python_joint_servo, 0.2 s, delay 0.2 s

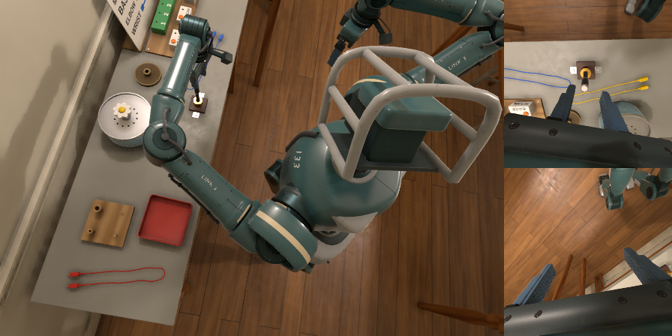R joints 34 129 -11 135 132 -85 28, 233 -346 300, 0 0 -100, 0 100 0, 110. L joints 100 5 -95 68 -80 90 -101, 514 -22 194, 0 0 -100, -28 96 0, 40. Torso joints 354. Base. Camera 117 338 1026, 10 -29 -95, -75 -65 12
right.servo_j([0.585, 2.247, -0.198, 2.362, 2.296, -1.491, 0.489])
right.gripper.move(0.110)
left.servo_j([1.738, 0.083, -1.658, 1.179, -1.391, 1.563, -1.770])
left.gripper.move(0.040)
torso.move(0.354)
base.move(0.000, 0.000, 0.000)

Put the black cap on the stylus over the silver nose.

left.servo_j([1.775, 0.107, -1.634, 1.248, -1.366, 1.594, -1.719])
